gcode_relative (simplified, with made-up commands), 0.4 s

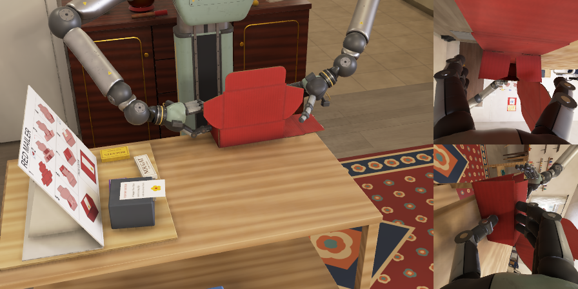R 474 -119 58, -1 96 -28, -2 28 96, 31, tips 0 -23 145, 23 26 147, 0 25 147, -23 25 147. L 459 151 58, 6 -85 -52, 100 7 0, 126, tips 0 94 132, 23 -76 146, 0 -75 145, -23 -78 144. Base. Camera 2059 -471 934, -84 20 -51, 24 97 -2

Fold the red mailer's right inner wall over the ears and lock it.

T1 G91 G1 X0.0 Y0.0 Z0.0 A0.0 B0.0 C0.0 S15.1
T1 M100 (thumb) 0.0 1.1 0.0
T1 M100 (index) 0.0 3.4 0.6
T1 M100 (middle) 0.0 3.6 -0.1
T1 M100 (ring) 0.0 2.3 0.6
T2 G91 G1 X-12.2 Y-0.4 Z11.4 A2.2 B0.0 C0.8 S126.1
T2 M100 (thumb) 0.0 -10.5 9.2
T2 M100 (index) 0.0 10.4 4.1
T2 M100 (middle) 0.0 7.9 3.2
T2 M100 (ring) 0.0 9.7 5.5
